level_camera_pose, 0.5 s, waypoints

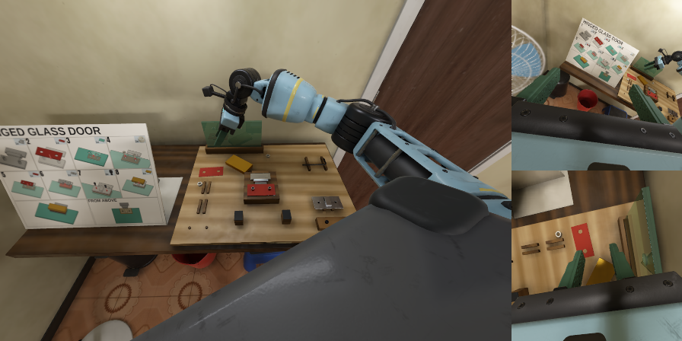R -128 365 478, -48 87 -2, -5 -1 100, 40. L -413 77 -201, -24 37 90, 94 -14 31, 110. Base. Head -27 48. Camera 1364, 0 74 67, 100 0 0
R468591369452587498495499600040 L397519200476537590594486531110 B500500500 E500500

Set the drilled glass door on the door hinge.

R478576384450586499498499600040 E501500
